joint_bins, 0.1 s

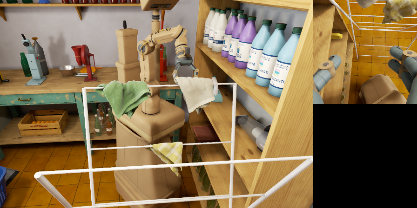R joints -15 -14 88 -56 91 107, 350 -32 1106, 58 -33 -75, -50 -86 0, 60, tips 0 -38 122, 10 37 123, -10 37 123. Torso joints 316. Camera 903 -681 1453, -66 57 -48, 65 76 0

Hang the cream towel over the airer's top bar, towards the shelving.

done
